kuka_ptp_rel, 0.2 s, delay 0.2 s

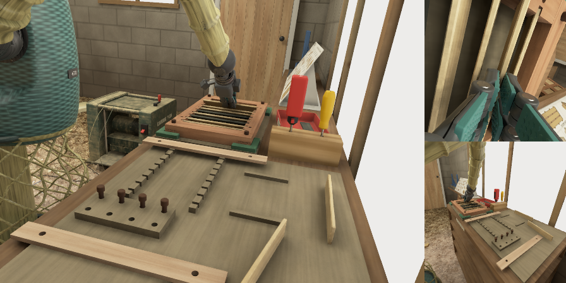R joints 127 15 39 109 16 -9 6, 712 138 70, 16 69 -71, 15 69 71, 5. Torso joints 523. Base. Camera 693 -976 344, -3 93 -36, 100 6 7

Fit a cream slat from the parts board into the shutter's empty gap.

PTP_REL {A1 -0.97, A2 -0.62, A3 0.31, A4 -0.67, A5 -0.01, A6 0.45, A7 -0.08}
GRIP(0.4)
